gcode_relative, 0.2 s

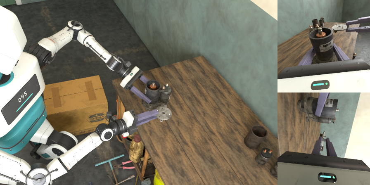R 613 266 145, 60 78 -15, 13 9 99, 21. L 559 409 104, 91 -16 -38, -18 -98 0, 75. Camera 771 -490 1141, -20 64 -74, 93 36 5

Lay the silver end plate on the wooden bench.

T1 G91 G1 X1.2 Y-1.2 Z-45.5 A0.0 B0.1 C-2.3 S9.4
T2 G91 G1 X0.0 Y0.1 Z0.0 A0.0 B0.0 C0.0 S63.2
